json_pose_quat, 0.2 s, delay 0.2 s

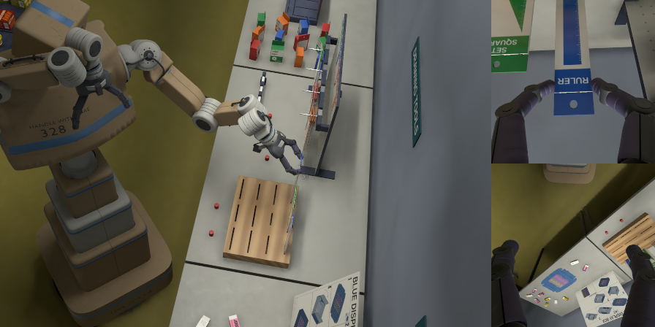R 253 49 537, 9 0 -100, 0 100 0, 126, tips 0 -74 146, 0 74 147. L 511 573 248, 48 52 -71, -74 67 0, 41, tips 0 29 146, 0 -28 146. Base. Camera 1239 -230 1729, -45 36 -82, 54 84 7
{"right": {"position": [0.253, 0.049, 0.537], "rotation": [0.046, 0.000, 0.999, -0.001], "gripper": 0.126, "thumb": [0.000, -0.074, 0.146], "index": [0.000, 0.074, 0.147]}, "left": {"position": [0.511, 0.573, 0.248], "rotation": [0.349, -0.374, 0.845, 0.153], "gripper": 0.041, "thumb": [0.000, 0.029, 0.146], "index": [0.000, -0.028, 0.146]}, "base": [0.000, 0.000, 0.000]}

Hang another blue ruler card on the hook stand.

{"left": {"position": [0.459, 0.586, 0.287], "rotation": [0.351, -0.374, 0.844, 0.156], "gripper": 0.026, "thumb": [0.000, 0.019, 0.144], "index": [0.000, -0.014, 0.143]}}
